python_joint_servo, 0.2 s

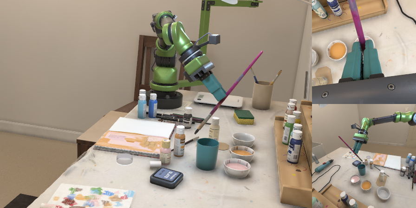R joints 39 52 20 45 4 78 83, 612 -201 234, 57 41 -71, 62 -78 5, 8. Camera 1406 -894 527, -81 49 -30, 50 86 5
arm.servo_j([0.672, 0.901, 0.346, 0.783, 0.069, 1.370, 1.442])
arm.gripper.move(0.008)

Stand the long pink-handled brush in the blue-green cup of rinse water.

arm.servo_j([0.659, 0.886, 0.380, 0.864, 0.159, 1.251, 1.484])
arm.gripper.move(0.006)
